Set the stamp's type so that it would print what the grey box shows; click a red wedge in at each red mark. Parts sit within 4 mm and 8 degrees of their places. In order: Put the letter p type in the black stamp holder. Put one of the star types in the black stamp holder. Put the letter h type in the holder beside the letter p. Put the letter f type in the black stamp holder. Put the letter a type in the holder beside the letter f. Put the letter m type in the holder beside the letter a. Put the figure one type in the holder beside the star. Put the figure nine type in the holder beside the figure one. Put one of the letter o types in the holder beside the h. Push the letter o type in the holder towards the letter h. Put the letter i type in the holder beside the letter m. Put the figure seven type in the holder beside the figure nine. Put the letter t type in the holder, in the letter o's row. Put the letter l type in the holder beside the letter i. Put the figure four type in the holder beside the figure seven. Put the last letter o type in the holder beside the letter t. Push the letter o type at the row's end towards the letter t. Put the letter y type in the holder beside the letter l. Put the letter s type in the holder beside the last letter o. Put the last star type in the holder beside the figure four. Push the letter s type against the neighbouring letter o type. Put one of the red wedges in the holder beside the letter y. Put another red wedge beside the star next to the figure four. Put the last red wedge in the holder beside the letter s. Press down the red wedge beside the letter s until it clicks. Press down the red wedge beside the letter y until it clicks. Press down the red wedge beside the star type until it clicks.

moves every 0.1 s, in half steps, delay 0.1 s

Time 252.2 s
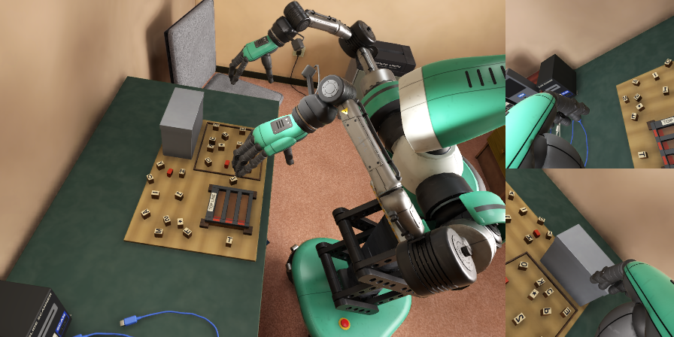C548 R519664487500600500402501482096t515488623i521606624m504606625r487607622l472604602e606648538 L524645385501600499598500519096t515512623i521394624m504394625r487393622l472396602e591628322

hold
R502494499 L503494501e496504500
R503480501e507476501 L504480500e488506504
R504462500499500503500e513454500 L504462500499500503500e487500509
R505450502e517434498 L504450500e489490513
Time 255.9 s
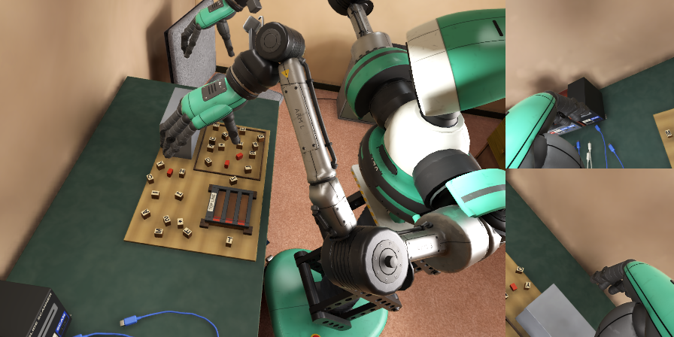C548 R487634470501600501402501482096t515488623i521606624m504606625r487607622l472604602e582603518 L493615367501600500598499519096t515512623i521394624m504394625r487393622l472396602e556617316

hold
hold
hold
hold
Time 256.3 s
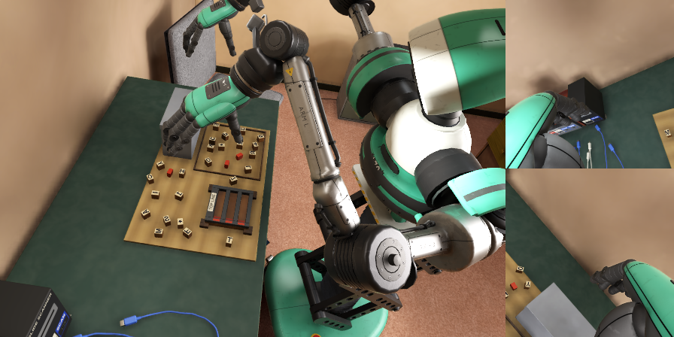C548 R488634470501600500402501482096t515488623i521606624m504606625r487607622l472604602e582603518 L494615368501600500598499519096t515512623i521394624m504394625r487393622l472396602e557617316

hold
hold
hold
hold
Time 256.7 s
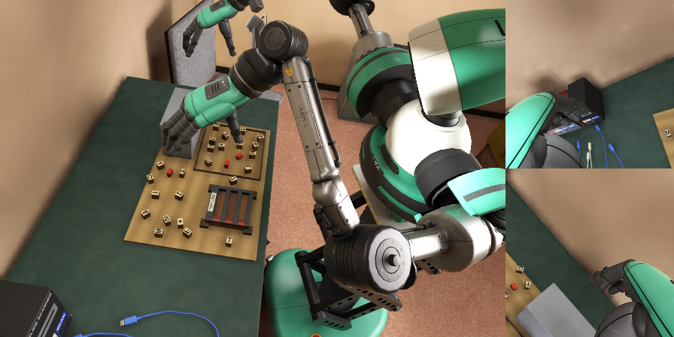C548 R488634470500600500402501482096t515488623i521606624m504606625r487607622l472604602e582603518 L494615368501600500598500519096t515512623i521394624m504394625r487393622l472396602e557617316

Rm500497500
Ri498500500m500480498r500487501l500497502
Ri496500500m501453483r500460494l502476507
Ri495500500m502443459r502438468l506444494
Ri496500500m502459453r503447450l507438465
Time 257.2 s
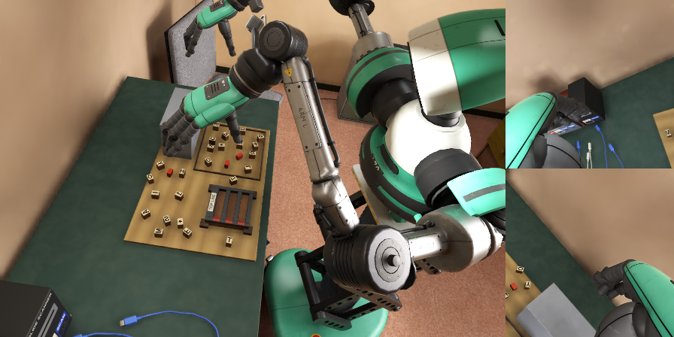C548 R488634470501600500402501482092t515488623i519606624m504585623r487591622l472599605e582603518 L494615368501600500598499519096t515512623i521394624m504394625r487393622l472396602e557617316

Rm501483466r502473452l505460454
Rm501497485r501495473l502489463
Rl500500487
Rr500501497l501500497
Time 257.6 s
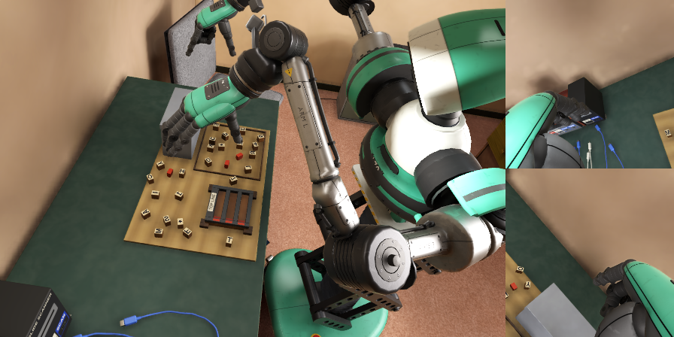C548 R488634470501600500402501482072t515488623i515605624m506544576r490540569l479538565e582603518 L494615368501600500598499519096t515512623i521394624m504394625r487393622l472396602e557617316

R502502499500498500500l500500498
R504510495501492497500r500500499l500501497
R511522490500482496500e489530508
R518536486501470493500e483556515
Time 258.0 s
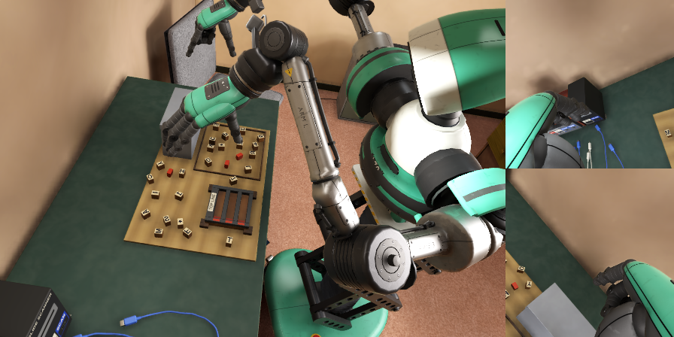C548 R488634470501600501402501481072t515488623i515605624m506544575r490541566l479539562e582604518 L494615368501600500598499519096t515512623i521394624m504394625r487393622l472396602e557617316

R525548487500460491500e485574519
R531556495498454492500e494584519
R538558507495452496500e506598520
R543558523495452498500e517610516
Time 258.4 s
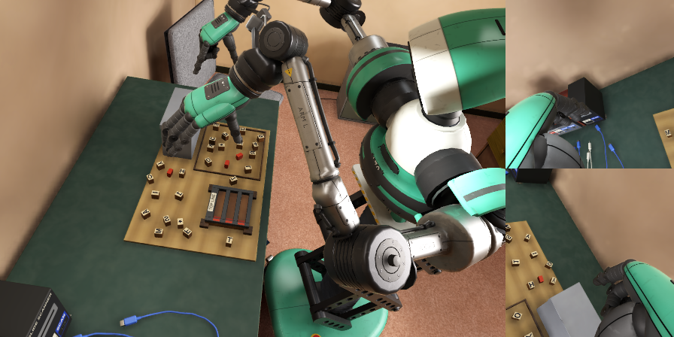C548 R493644467506600502411507454072t515488623i515605624m506544575r490540566l478539560e579618522 L494615368501600500598499519096t515512623i521394624m504394625r487393622l472396602e557617316

R549558538495456503500e533606512
R551556550496460505500e548598506
R555556562498468505500e557580502
R552546561499472507500e560568498
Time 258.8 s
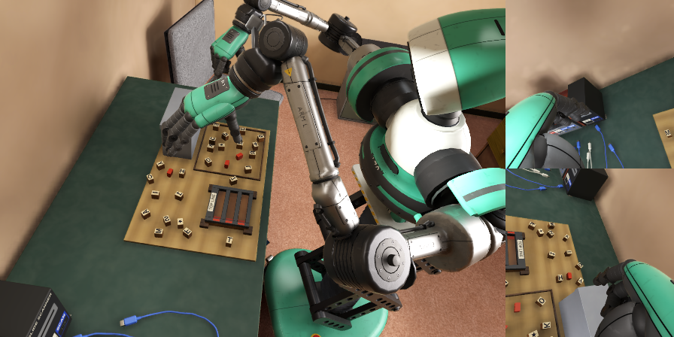C548 R503656474505600500430503429072t515488623i515605624m506544575r490540566l478539560e586640524 L494615368501600500598499519096t515512623i521394624m504394625r487393622l472396602e557617316

R550542557501480506500e558554495
R540530547502486504500e546538494
R527518531501490502500e532518497
R514508513
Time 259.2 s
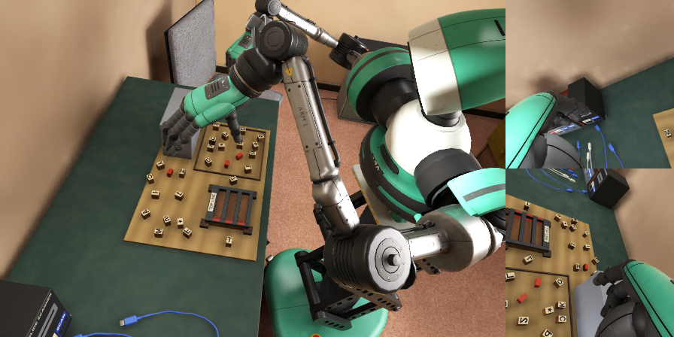C548 R513665486500600500442500419072t515488623i515605624m506544575r490540566l478539560e598652524 L494614368501600500598499519096t515512623i521394624m504394625r487393622l472396602e557617316

hold
hold
hold
hold
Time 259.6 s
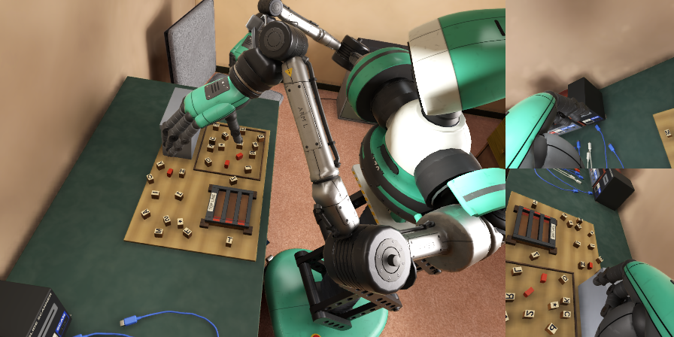C548 R515666488500600500444500417072t515488623i515605624m506544575r490540566l478539560e600653523 L494615368501600500598499519096t515512623i521394624m504394625r487393622l472396602e557617316

R501500502e496508497
Re491524491
Re485534488
Re481538485
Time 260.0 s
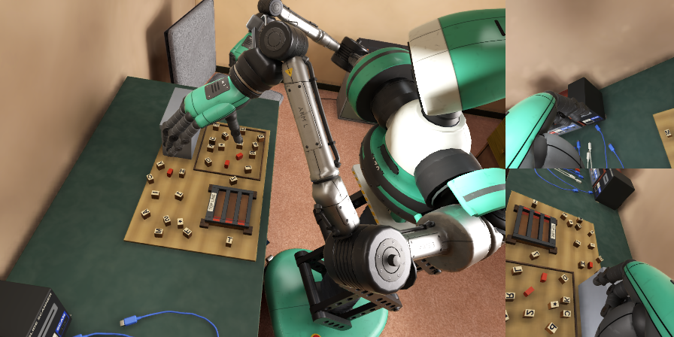C548 R515666488500600500444500417072t515488623i515605624m506544575r490540566l478539560e599655523 L494615368501600500598499519096t515512623i521394624m504394625r487393622l472396602e557617316

Re479542482
Re475542479
Re475540477
Re473542474
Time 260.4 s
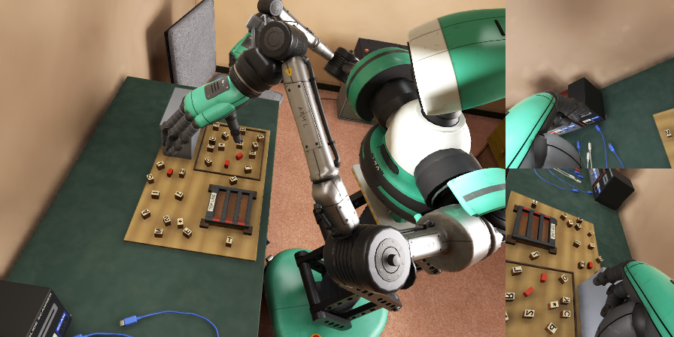C548 R515666488500600500444500417072t515488623i515605624m506544575r490540566l478539560e594663519 L494614368501600500598500519096t515512623i521394624m504394625r487393622l472396602e557617316

R497498499501504502500t500503501i500492502e472538472 L501500497
R488500499500514500500t500509502i500486502e475530477 L506500490
R472498499500532500500t500511501i500484501e483514489 L513500477e514494475
R446498496502560499500t500511501i500488500 L523498458e527486452
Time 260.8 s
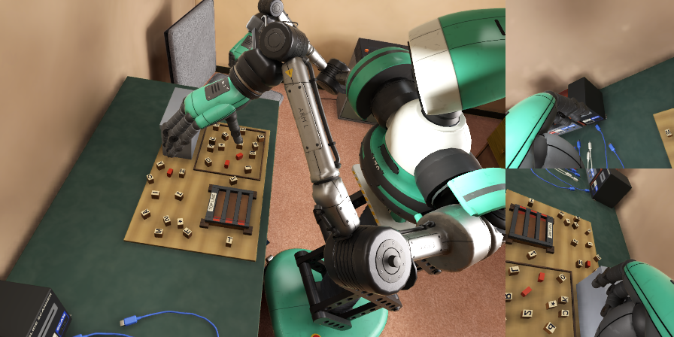C548 R514666488500600500440500420065t515491624i515598626m506544575r490540566l478539560e589671514 L494615367501600500598500519096t515512623i521394624m504394625r487393622l472396602e557617315

R426498496502584499500t500510500i500490500 L534498439e543480430
R414498495500600500500t500510500i500488500 L545498418e564478415
R410496495501604502500t500510500i500489500 L552498405e577478410
R418498493501594502500t500510500i500489500e457444518 L549500411e570496427
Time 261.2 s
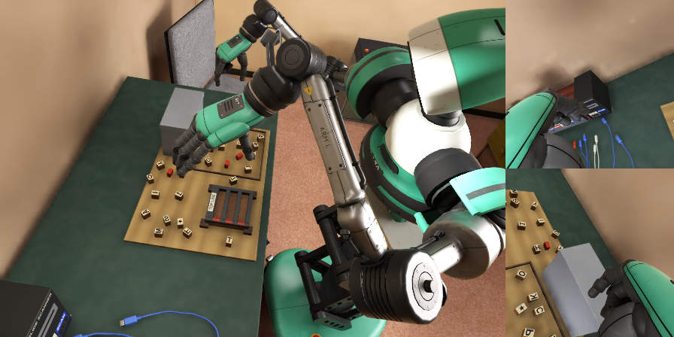C548 R502667487502600500411501453046t515503625i515585626m506544575r490540566l478539560e586667515 L499615358500600499598500519096t515512623i521394624m504394625r487393622l472396602e566613302

R427498495500582504500t500509500i500489500 L542498424e556508444
R433500497499574503500t500509500i500495500 L536500434
R437502501501570502500t500509500i500495500 L535500437
R440498502501570502500t500510500 L536498436
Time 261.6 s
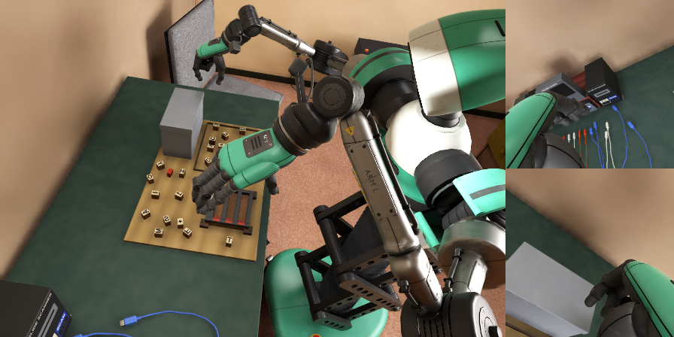C548 R484667486501600500402501522026t515516625i516570626m506544574r490540566l478539560e575655518 L510615339500600500598500519096t515512623i521394624m504394625r487393622l472396602e579614288

R440498497501568502500t501508498i501488497m500500499r500500499l501500499 L536498434
R430500496500580500500t500502500i500499500m499500500r501500500l501500500 L542500424
R414502495500596500500t499502500i499502500r501500500 L548500410
R414508491500596500500i499505501r500500501 L544500416
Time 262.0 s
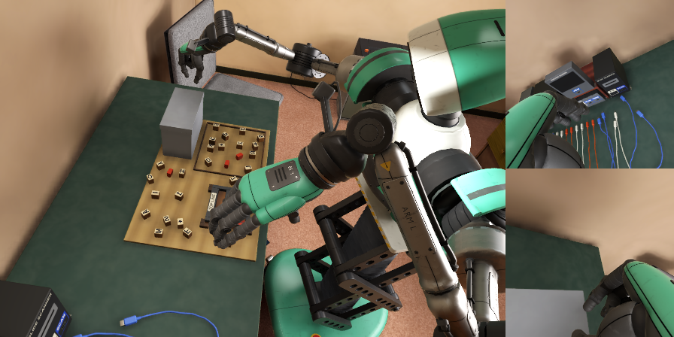C548 R471666487500600500427500568013t516525624i516562624m506544574r490540566l479539559e556656506 L518615325500600500598500519096t515512623i521394624m504394625r487393622l472396602e589618281

R426518489502584499500i499502500r499500500e415456402 L534500435
R435526493503574501500t500501500m501500500e431440412 L527498452
R445536502501566502500 L523498466
R453550500500554500500 L517498476
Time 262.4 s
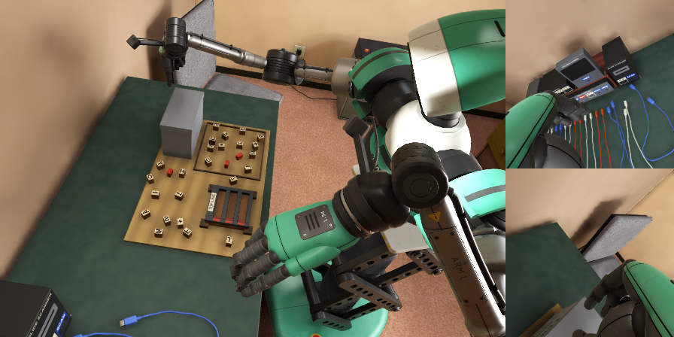C548 R455669485500600500480500598014t515526625i515567625m506544574r490540566l479539560e537648484 L525615310500600500598500519096t515512623i521394624m504394625r487393622l472396602e601621275

R470552498500536500500 L508500485
R487540498501518502500 L503500492
R498524501
R501512502
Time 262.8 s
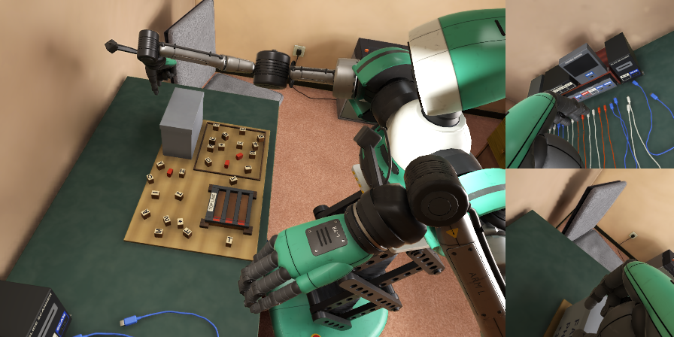C548 R448677485500600501508499600014t515526625i515567625m507544575r490540566l479539560e531642469 L527615306501600500598499519096t515512623i521394624m504394625r487393622l472396602e605622274

hold
hold
hold
hold
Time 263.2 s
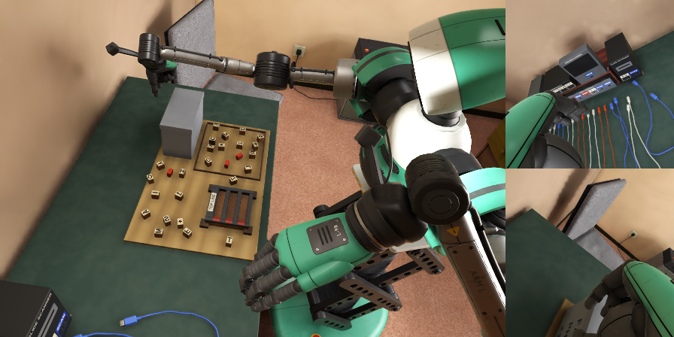C548 R448679485499600501508499600014t515526625i515567625m507544575r490540566l479539560e531643469 L528615306501600500598499519096t515512623i521394624m504394625r487393622l472396602e605622274

R516500501499492498500t500497500i500503500
R535496502500484500500t500495500i500505500e528540567
R556494504501476502500e546530609
R572498501500468500500e560510624
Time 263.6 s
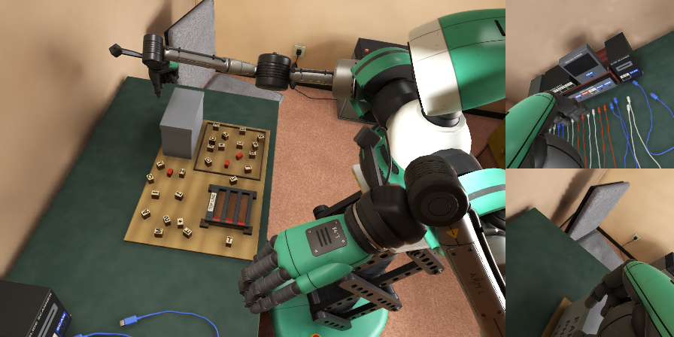C548 R451679485500600501503499600018t515524625i515569625m507544575r490540566l479539560e533647475 L527615306501600500598499519096t515512623i521394624m504394625r487393622l472396602e605622274

R586504500498462496500e571504619
R601502499498456496500e587504615
R617502500499448498500e602494614
R631512500499442498500e624470616
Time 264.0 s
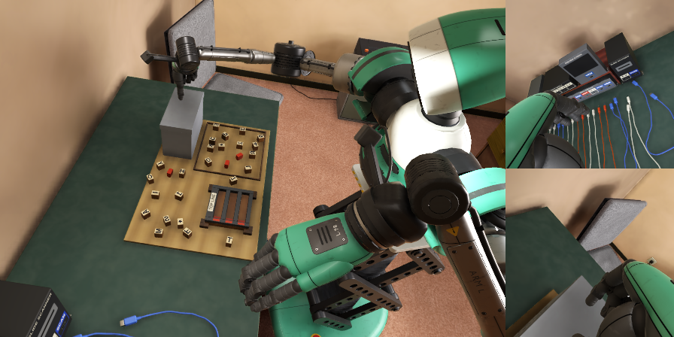C548 R468679485499600501477499597022t515521625i515572625m507544575r490540566l479539560e547649500 L527615306501600500598499519096t515512623i521394624m504394625r487393622l472396602e605622274

R635524499499440498500e636434605
R622548500500446496500
R600564497498456496500
R564582498498470496500
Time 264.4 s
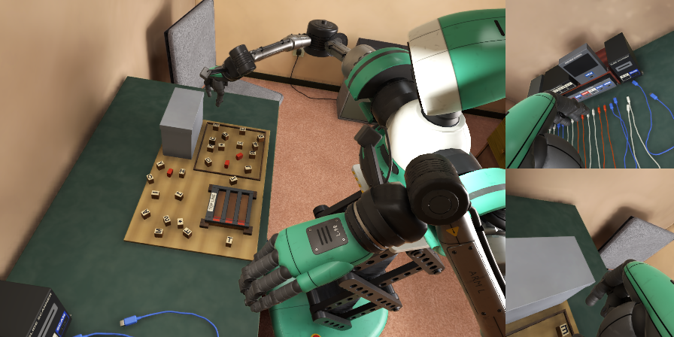C548 R494684485499600501441498580022t515521625i515572625m507544575r490540566l479539560e573638521 L528614307501600500598499519096t515512623i521394624m504394625r487393622l472396602e604622274

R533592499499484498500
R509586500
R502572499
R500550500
